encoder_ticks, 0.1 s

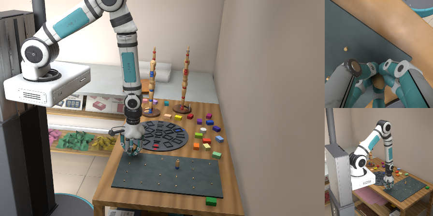R joints -12 46 127 0 7 -70, 423 79 31, 0 0 -100, 14 99 0, 8, tips 0 -12 146, 11 -3 146, 7 10 147, -7 9 146, -11 -3 145. Torso joints 723. Base. Camera 810 -1036 790, -21 89 -41, 96 26 6
1910,2566,3494,2048,2131,1252,8,0,-12,146,11,-3,146,7,10,147,-7,9,146,-11,-3,145,723,0,0,2048

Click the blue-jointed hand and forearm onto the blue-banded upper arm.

1911,2541,3492,2048,2159,1252,0,0,-2,140,-3,1,138,-2,-3,137,2,-2,138,1,0,138,723,0,0,2048
